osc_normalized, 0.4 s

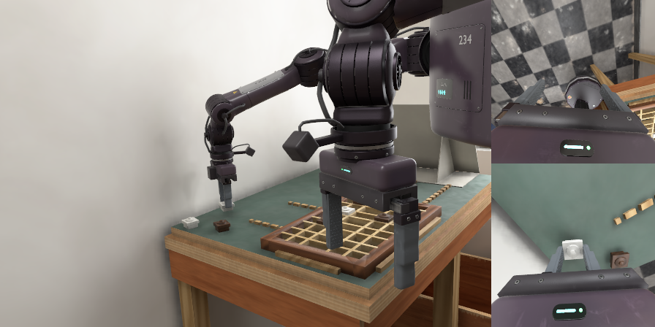R 596 -422 69, 0 0 -100, -22 97 0, 37. L 477 373 236, 0 0 -100, 31 -95 0, 110. Base. Camera 655 824 462, -10 -97 -22, -99 12 -8

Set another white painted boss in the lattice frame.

[-0.200, 0.197, 0.245, -0.002, -0.003, 0.091, 1.00, 0.000, 0.000, 0.000, 0.000, 0.000, 0.000, -1.00, 0.000, 0.000, 0.000]
